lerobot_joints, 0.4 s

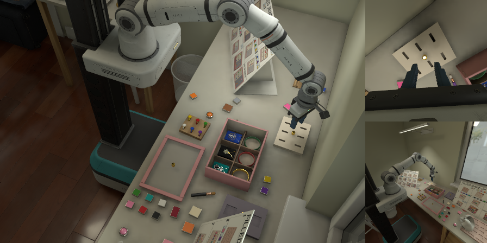R joints 1 64 68 -1 50 29, 735 -15 96, -2 -1 -100, -49 -87 1, 34. Torso joints 581. Base. Camera 677 -993 1279, -24 55 -80, 92 39 0
{"j1.pos": 1.1, "j2.pos": 63.6, "j3.pos": 67.7, "j4.pos": -0.5, "j5.pos": 49.5, "j6.pos": 28.8, "grip.pos": 31, "t1.pos": 581.1, "forward.pos": 0.0, "left.pos": 0.0, "turn_left.pos": 0.0}

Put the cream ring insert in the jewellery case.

{"j1.pos": 0.9, "j2.pos": 63.8, "j3.pos": 67.2, "j4.pos": -0.3, "j5.pos": 49.4, "j6.pos": 29.2, "grip.pos": 31, "t1.pos": 581.1, "forward.pos": -0.1, "left.pos": 0.0, "turn_left.pos": 0.0}
